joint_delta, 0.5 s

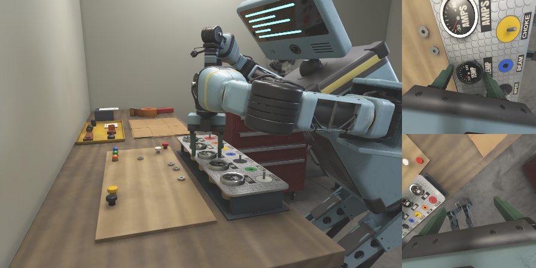R joints 156 58 -86 102 -65 116 -117, 448 -324 1077, 0 0 -100, -22 -98 0, 110. L joints 132 29 -88 103 98 -93 -23, 494 97 895, 0 -1 -100, -99 14 0, 69. Torso joints 297. Base. Camera 544 912 1152, -4 -97 -24, -100 4 0

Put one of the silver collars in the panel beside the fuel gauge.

L511497508490513486510500 B500500500
